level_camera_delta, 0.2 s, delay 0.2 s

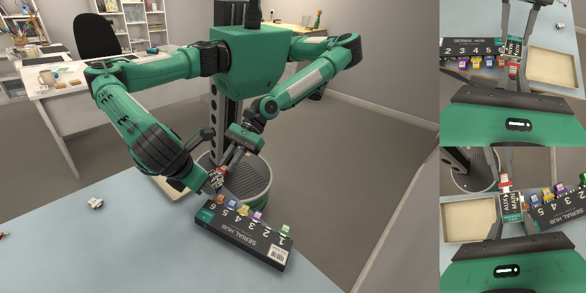R -34 413 377, 35 86 37, 73 -1 -69, 44. L 32 411 452, -54 62 -57, -72 1 69, 18. Camera 1300, 2 60 80, 100 -3 0

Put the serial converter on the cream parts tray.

R504499504500500499490 L494499493500500500482
